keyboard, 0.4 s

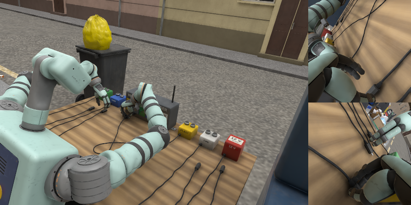R -85 561 1001, 7 99 16, -90 -1 44, 8, tips 13 28 103, 20 47 106, 4 51 104. L -221 529 1035, 7 99 10, -82 0 57, 39, tips 12 -14 104, 20 -65 105, 5 -65 105. Base. Camera 575, 4 42 91, 99 -10 0

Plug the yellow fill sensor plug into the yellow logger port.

R> a2 r9 s2 e1 x8
